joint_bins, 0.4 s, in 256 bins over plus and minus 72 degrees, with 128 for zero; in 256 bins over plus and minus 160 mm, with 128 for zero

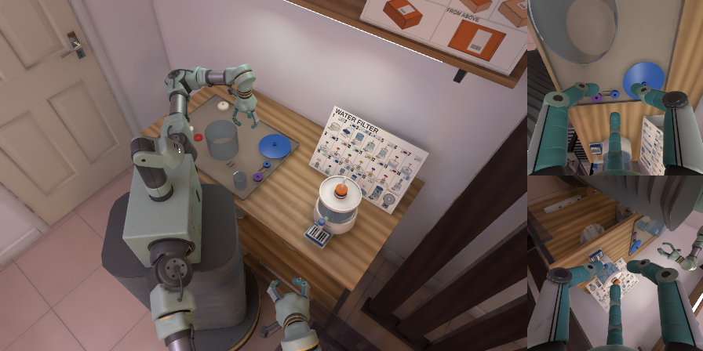R joints 59 78 -41 119 -75 91 103, 354 -249 299, -1 77 -64, -1 64 77, 40, tips 0 -28 147, 24 14 147, -24 14 147. L joints 105 98 -90 121 -132 131 46, 282 505 217, 1 0 -100, 34 94 0, 53, tips 0 34 147, 30 -17 146, -30 -17 146. Torso joints 344. Base. Camera 276 -551 1268, 4 59 -81, 100 -9 -2

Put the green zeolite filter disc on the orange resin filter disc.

128 128 128 128 128 128 128 72 128 128 128 128 128 128 128 128 128 121 153 132 125 125 124 95 95 128 128 128 128 128 128 128 128 128 128 128 128 128
